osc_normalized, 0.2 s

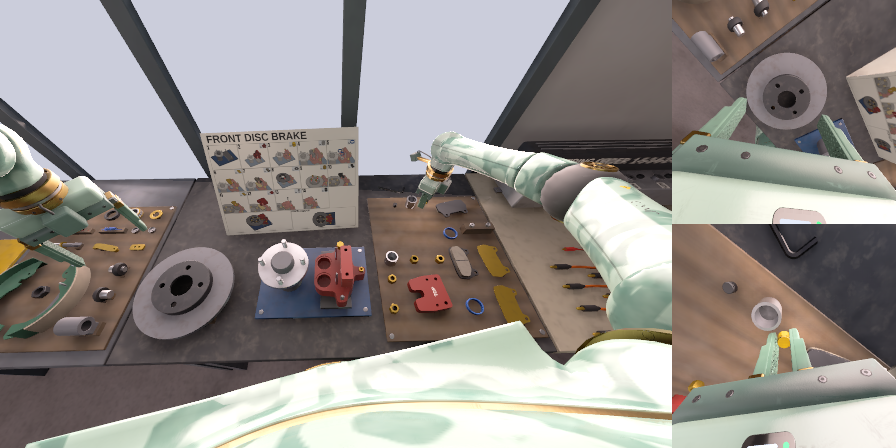R 544 -403 32, 0 0 -100, 62 -78 0, 17. L 432 367 223, -1 0 -100, 57 -82 0, 100. Base. Head -12 54. Camera 120 -15 594, 57 -12 -81, -21 -98 0

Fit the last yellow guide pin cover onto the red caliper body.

[-0.187, 0.244, 0.099, -0.005, 0.004, -0.078, 1.00, 0.000, 0.000, 0.000, 0.000, 0.000, 0.000, -0.82, 0.000, 0.000, 0.000, 0.000, 0.000]
